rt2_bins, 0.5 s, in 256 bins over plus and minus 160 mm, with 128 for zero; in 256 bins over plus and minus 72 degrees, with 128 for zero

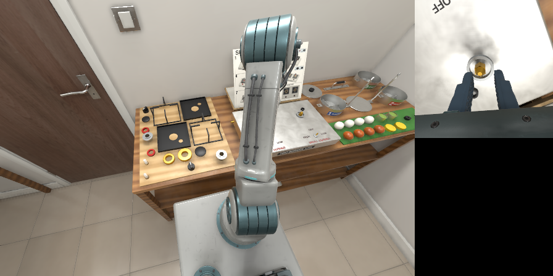R 487 -265 126, 0 -1 -100, 43 90 0, 26. Base. Head -14 54. Camera -6 133 728, 57 -14 -81, -24 -97 0

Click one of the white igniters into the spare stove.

0 117 217 134 129 130 193 194 128 128 128 128 128
